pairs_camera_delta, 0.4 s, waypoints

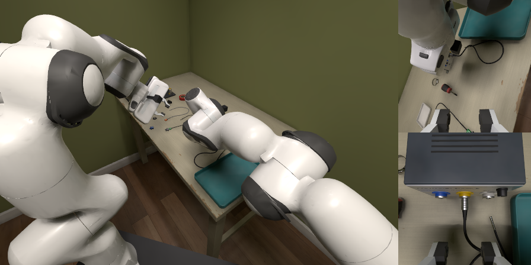R 83 -20 969, 40 47 79, 60 52 -61, 36. L -156 -102 853, 76 49 42, -45 87 -21, 32. Camera 725, 0 -77 -64

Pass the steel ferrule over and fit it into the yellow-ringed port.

R: position x=-19 y=-21 z=-35 rotation rx=-0.2 ry=+0.2 rz=+0.0 | L: position x=+0 y=+0 z=+0
